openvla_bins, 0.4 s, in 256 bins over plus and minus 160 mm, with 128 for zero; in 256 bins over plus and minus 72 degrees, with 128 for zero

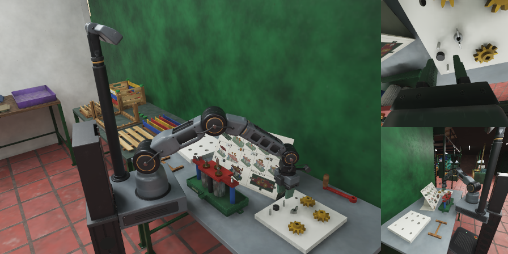R 410 283 1295, 6 91 41, 46 34 -82, 37. Base. Camera 918, -7 -91 -40

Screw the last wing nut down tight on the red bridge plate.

155 156 121 127 120 124 101 128 128 128
